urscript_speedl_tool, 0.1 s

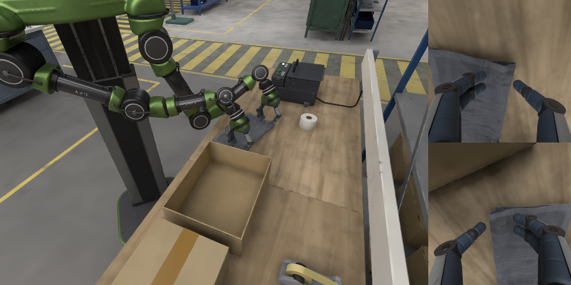R 83 673 753, 2 100 3, -77 0 64, 46, tips 0 -33 146, 12 31 146, -12 31 146. L 240 672 936, 0 100 -1, 76 0 -65, 46, tips 0 32 145, 12 -31 147, -12 -31 147. Camera 1573, -3 66 75, 100 5 0

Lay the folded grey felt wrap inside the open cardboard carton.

speedl(in_tool([-0.008, 0.000, 0.052, -0.21, 0.04, -0.08]), a=5) # right
rq_move(161) # right
set_thumb([0.000, 0.000, 0.000]) # right
set_index([0.000, 0.000, 0.000]) # right
set_middle([0.000, 0.000, 0.000]) # right
speedl(in_tool([-0.001, 0.002, 0.050, 0.26, 0.03, 0.00]), a=5) # left
rq_move(161) # left
set_thumb([0.000, 0.000, 0.000]) # left
set_index([0.000, 0.000, 0.000]) # left
set_middle([0.000, 0.000, 0.000]) # left
